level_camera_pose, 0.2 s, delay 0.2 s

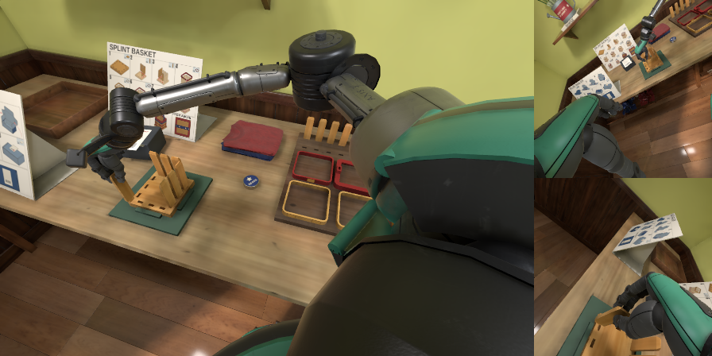R -343 402 363, -4 100 3, -96 -5 29, 3, tips 15 36 125, 24 55 126, 7 54 125, -10 42 56, -22 41 51. L -561 80 -156, -1 100 -1, -9 -1 -100, 96, tips 15 12 123, 21 -106 124, 4 -106 125, -13 -107 122, -28 -104 102. Base. Head -44 45. Camera 566, 3 73 68, 100 -4 0
R414600341496600503404495529003t500500500i500500500m500500500r500500500l500500500 L360520211499600499491499400096t500500500i500500500m500500500r500500500l500500500 B500500500 E500500

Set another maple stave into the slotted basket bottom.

R414603357495600503404494527000t502518494i498492496m499491495r500499501
